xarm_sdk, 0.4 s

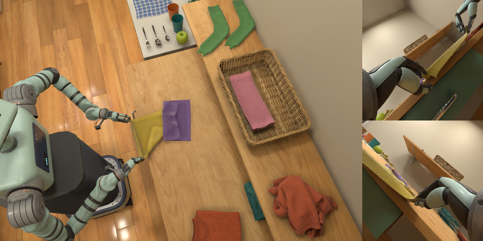R 449 -86 835, 68 25 -69, 66 23 72, 0, tips 13 32 105, 18 41 105, 7 45 107. L 423 163 801, 74 -37 -56, -50 25 -83, 29, tips 13 -19 104, 18 -61 106, 3 -60 105. Base. Camera 599 -460 2130, 8 37 -93, 96 -29 -4
right.set_servo_cartesian([449.1, -85.8, 834.7, 133.9, -0.4, 109.6])
right.set_gripper_position(0)
right.move_thumb(13.1, 32.4, 105.4)
right.move_index(18.2, 40.9, 105.1)
right.move_middle(6.8, 44.8, 107.5)
left.set_servo_cartesian([422.9, 163.5, 801.2, -124.1, 0.2, -116.6])
left.set_gripper_position(304)
left.move_thumb(12.9, -19.0, 104.3)
left.move_index(18.2, -60.6, 105.7)
left.move_middle(3.3, -60.3, 105.4)
base.move(0.0, 0.0, 0.0)

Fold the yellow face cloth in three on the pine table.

right.set_servo_cartesian([449.1, -86.7, 835.1, 134.0, -0.2, 109.7])
right.move_thumb(16.1, 61.1, 91.7)
right.move_index(15.3, 23.0, 95.5)
right.move_middle(4.2, 32.5, 100.3)
left.set_servo_cartesian([424.2, 163.6, 802.2, -124.0, 0.1, -116.2])
left.set_gripper_position(203)
left.move_thumb(12.9, -23.2, 104.3)
left.move_index(17.1, -55.0, 105.2)
left.move_middle(3.2, -55.5, 104.6)
base.move(-0.1, 0.0, 0.0)
